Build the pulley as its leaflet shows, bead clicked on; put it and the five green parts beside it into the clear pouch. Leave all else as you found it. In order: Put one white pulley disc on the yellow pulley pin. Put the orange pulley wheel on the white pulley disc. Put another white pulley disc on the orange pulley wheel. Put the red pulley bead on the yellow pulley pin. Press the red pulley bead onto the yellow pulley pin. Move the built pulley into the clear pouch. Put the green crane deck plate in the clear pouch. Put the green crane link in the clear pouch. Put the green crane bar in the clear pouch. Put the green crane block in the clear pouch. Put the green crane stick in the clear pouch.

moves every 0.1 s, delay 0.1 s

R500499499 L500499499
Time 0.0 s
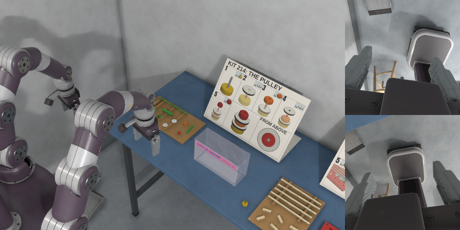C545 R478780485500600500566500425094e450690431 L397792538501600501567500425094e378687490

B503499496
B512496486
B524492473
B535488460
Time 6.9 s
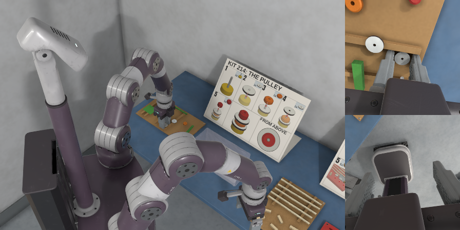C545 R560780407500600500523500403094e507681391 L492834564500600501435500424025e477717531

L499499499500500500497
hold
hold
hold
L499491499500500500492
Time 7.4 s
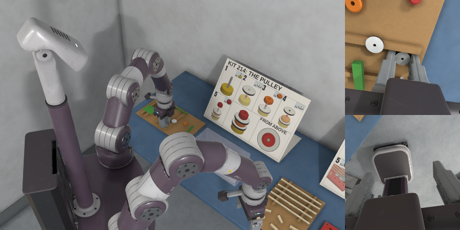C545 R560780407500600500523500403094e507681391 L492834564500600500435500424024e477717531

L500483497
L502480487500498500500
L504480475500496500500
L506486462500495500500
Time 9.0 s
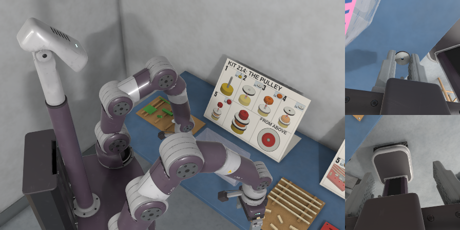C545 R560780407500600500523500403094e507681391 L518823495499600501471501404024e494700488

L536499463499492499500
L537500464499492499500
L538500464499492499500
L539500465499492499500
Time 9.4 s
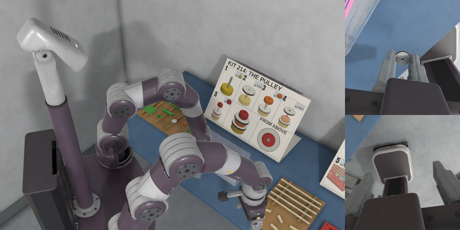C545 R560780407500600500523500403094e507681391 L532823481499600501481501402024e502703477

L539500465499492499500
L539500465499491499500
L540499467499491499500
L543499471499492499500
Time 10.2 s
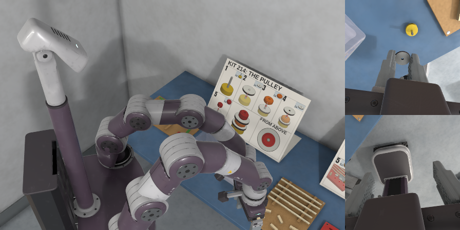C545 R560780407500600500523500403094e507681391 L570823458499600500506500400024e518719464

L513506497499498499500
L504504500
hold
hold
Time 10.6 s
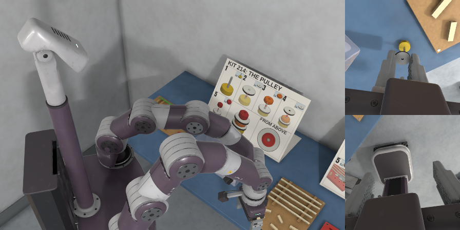C545 R560780407500600500523500403094e507681391 L572825458499600500507500400024e520723464

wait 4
L499500501
hold
hold
hold
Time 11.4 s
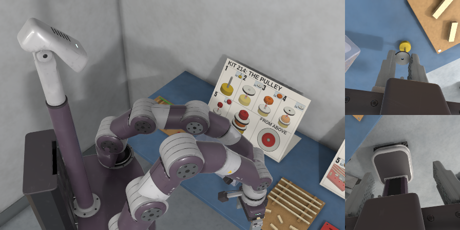C545 R560780407500600500523500403094e507681391 L572825458499600500507500400024e520723464

L500500499
L500502498
L500503498501500499500
L500504498
L500504499
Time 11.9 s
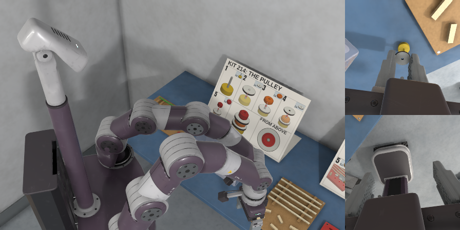C545 R560780407500600500523500403094e507681391 L573826458500600500507500400024e520724464

L500504500
L499503500
L499502500
L499502500
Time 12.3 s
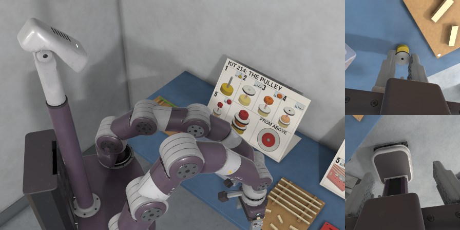C545 R560780407500600500523500403094e507681391 L573828457500600501507501400024e521725463

L499499500
hold
hold
hold
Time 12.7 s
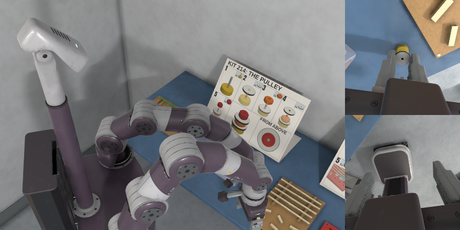C545 R560780407500600500523500403094e507681391 L573828457500600501507501400024e521725463

hold
hold
hold
L499497500499499500500
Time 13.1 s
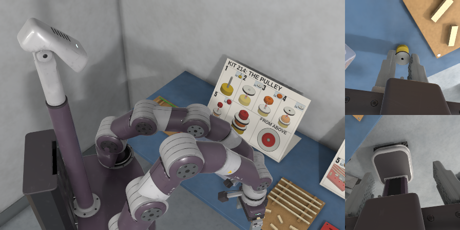C545 R560780407500600500523500403094e507681391 L573828457500600500507500400024e521725463

L499495500
L499494500
L499494500
hold
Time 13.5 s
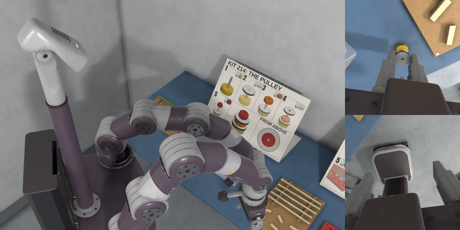C545 R560780407500600500523500403094e507681391 L573826457500600500508500400024e520724464

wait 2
L498500500
L498503501
L498504501
L499504500
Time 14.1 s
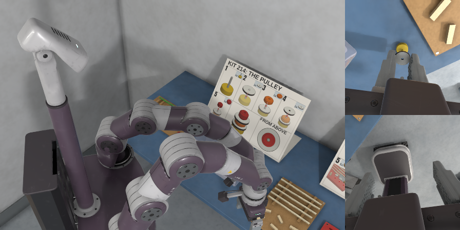C545 R560780407500600500523500403094e507681391 L573827457500600500508500400024e520724464

L499503500
L499503500
L499503500
L499503500
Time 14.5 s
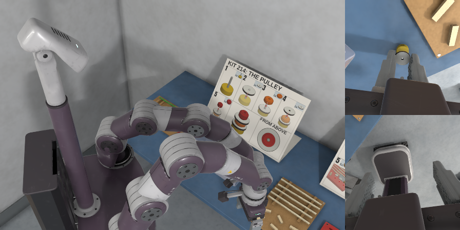C545 R560780407500600500523500403094e507681391 L573829457500600500508500400024e521726464

L499503500
L499504500
L499504501
L499504501
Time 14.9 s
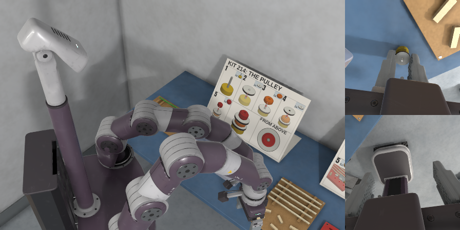C545 R560780407500600500523500403094e507681391 L573831457500600500508500400024e521727464

L499504500
L499504500
L499502500
hold
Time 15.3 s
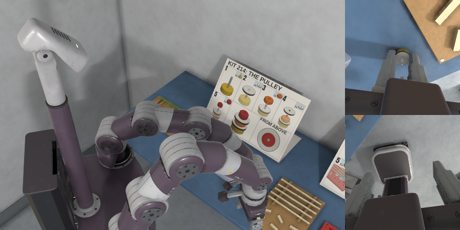C545 R560780407500600500523500403094e507681391 L573833457500600500508500400024e522729463

L499500500
hold
hold
hold
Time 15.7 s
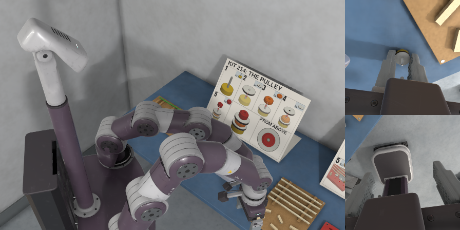C545 R560780407500600500523500403094e507681391 L573833457500600500508500400024e522729463

L499499500500500500510
hold
hold
hold
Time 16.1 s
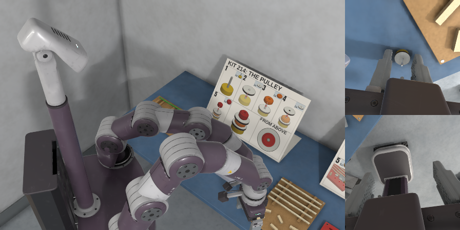C545 R560780407500600500523500403094e507681391 L573833457500600500508500400034e522729463

L499497501
L499489501
L495481502500500500497
L484476507500498500500
L472477514500495501500
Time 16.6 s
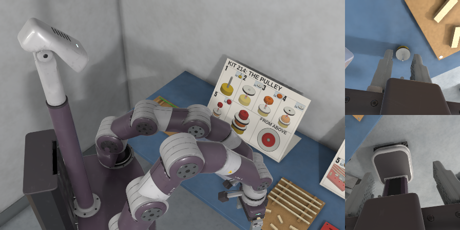C545 R560780407500600500523500403094e507681391 L570826459500600500509500400031e519722464

L462484521500494501500
L456491527500493501500
L455496532500491501500
L457498535500490501500
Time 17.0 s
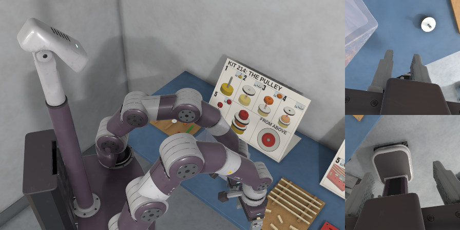C545 R560780407500600500523500403094e507681391 L555822468500600499518499402031e510709471

L458499535500491501500
L458499536501491501500
L458499536501491501500
L459499536501491501500
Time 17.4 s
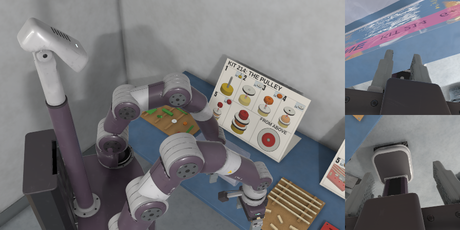C545 R560780407500600500523500403094e507681391 L536822483500600499532499405031e501703481

L460499537501491501500
L462500538500491501500
L466500541500491501500
L471500545501490501500
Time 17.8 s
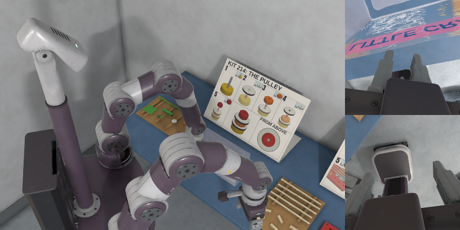C545 R560780407500600500523500403094e507681391 L520822500500600499544499410031e493700492

L477500549501490501500
L484499551501491501500
L491499552501491501500
L498500554502491501500
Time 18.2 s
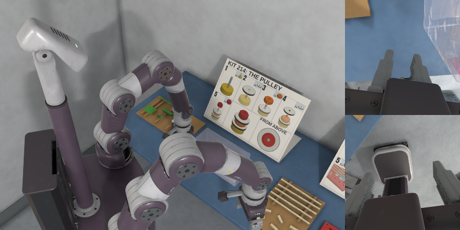C545 R560780407500600500523500403094e507681391 L511822525500600498558499418031e488702506

L504500554502491500500
L507500554501491500500
L508500553501491501500
L509500552502492501500
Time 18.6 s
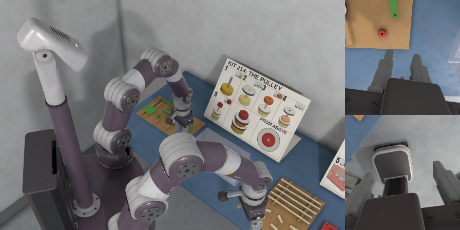C545 R560780407500600500523500403094e507681391 L513822545500600498567499426031e488708518

L509500549502492500500
L507501541501493500500
L504504526501496500500
L501506512
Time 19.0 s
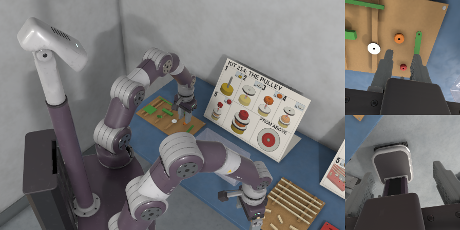C545 R560780407500600500523500403094e507681391 L516822565499600499575500434031e488716526

L500503504501499499500
hold
hold
hold
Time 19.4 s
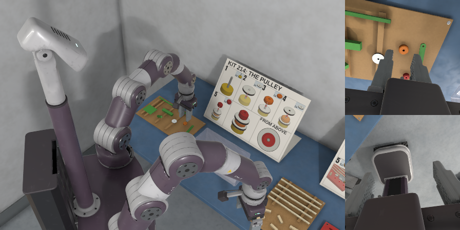C545 R560780407500600500523500403094e507681391 L516824567500600499575500434031e488717527

hold
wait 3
L500503498
L500508497
L500515497
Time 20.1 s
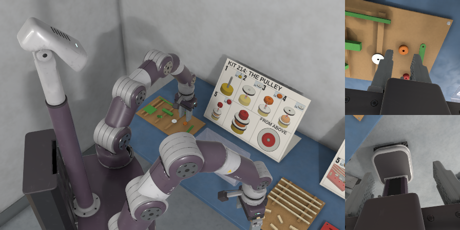C545 R560780407500600500523500403094e507681391 L516825566500600499575500434031e489718527

L500519498
L499515499
L499509499
L499504499501500500500
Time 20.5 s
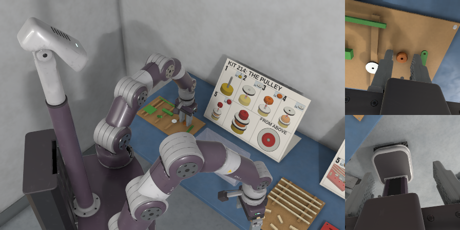C545 R560780407500600500523500403094e507681391 L516833566500600499575500434031e490723529

hold
hold
L499498499500500500469
hold
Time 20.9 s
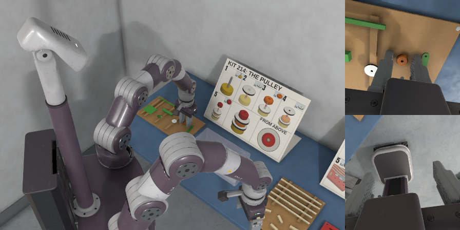C545 R560780407500600500523500403094e507681391 L516833566499600500576500434028e490723529

hold
hold
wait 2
L500491499
L499484496
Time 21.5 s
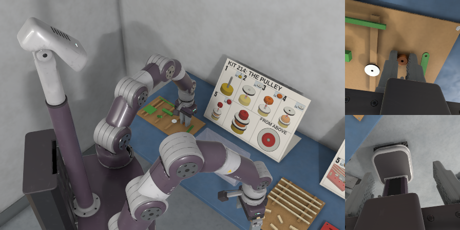C545 R560780407500600500523500403094e507681391 L516831566500600500576500434018e490722529

L495481486
L492482475
L488486463
L485492454
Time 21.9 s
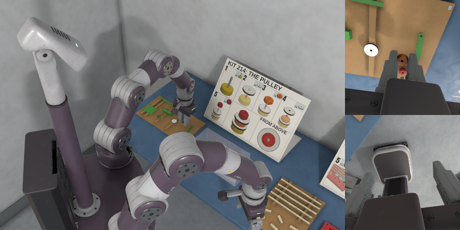C545 R560780407500600500523500403094e507681391 L513825553500600501576501435018e488712522

L484495451
L484495451
L486495450
L490496449
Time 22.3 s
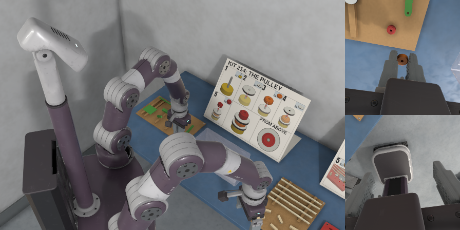C545 R560780407500600500523500403094e507681391 L507823535500600501576501434018e486704511

L497496449
L503496449
L511497451
L519498454499501500500
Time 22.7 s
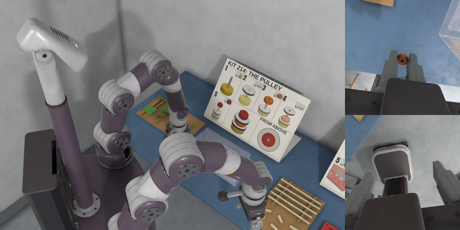C545 R560780407500600500523500403094e507681391 L509822513499600501576501435018e489700498

L526499457
L532499460
L536499464
L538500467499500499500
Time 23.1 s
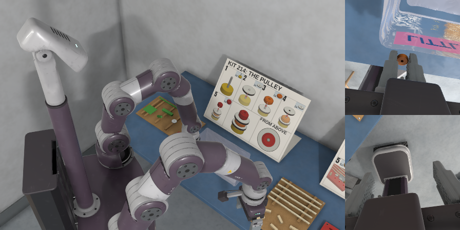C545 R560780407500600500523500403094e507681391 L523822496499600501575501434018e497701487

L540500468
L541499468
L540500468
L540500468
